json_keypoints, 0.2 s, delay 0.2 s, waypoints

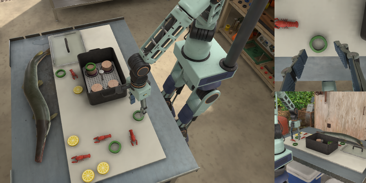R 414 183 93, 0 0 -100, 25 -97 0, 71. Base. Camera 608 697 957, -21 -56 -81, -94 33 1
{"arm": {"points": [413.6, 183.2, 212.7, 402.5, 226.8, 92.4, 425.4, 138.6, 92.9]}, "base": [0.0, 0.0, 0.000]}

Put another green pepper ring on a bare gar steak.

{"arm": {"points": [410.0, 188.7, 207.3, 399.0, 233.0, 87.3, 421.3, 144.7, 87.2]}, "base": [-0.1, -0.1, 0.000]}
